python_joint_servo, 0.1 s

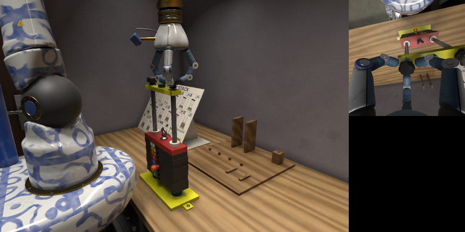R joints 50 -16 39 122 11 71 -66, 343 -14 346, 1 0 -100, 65 76 1, 37, tips 0 -27 132, 23 13 133, -23 13 132. Torso joints 577. Base. Camera 31 -518 431, 51 81 -28, 84 -54 -3
arm.servo_j([0.879, -0.285, 0.679, 2.130, 0.193, 1.236, -1.143])
arm.gripper.move(0.037)
arm.move_thumb(0.000, -0.027, 0.132)
arm.move_index(0.023, 0.013, 0.133)
arm.move_middle(-0.023, 0.013, 0.132)
torso.move(0.577)
base.move(0.000, 0.000, 0.000)

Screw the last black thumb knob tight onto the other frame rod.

arm.servo_j([0.769, -0.262, 0.598, 2.131, 0.158, 1.228, -1.594])
arm.move_index(0.023, 0.013, 0.132)
